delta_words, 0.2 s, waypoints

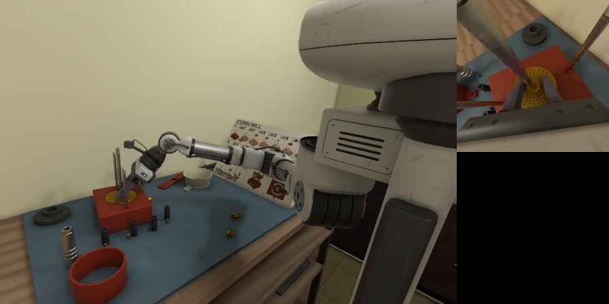R -322 369 665, -65 72 -24, -34 0 94, 39. Base. Camera 1362, 2 30 95, 100 -7 0

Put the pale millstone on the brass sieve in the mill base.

R right 13 up 18 away 6 B500500500
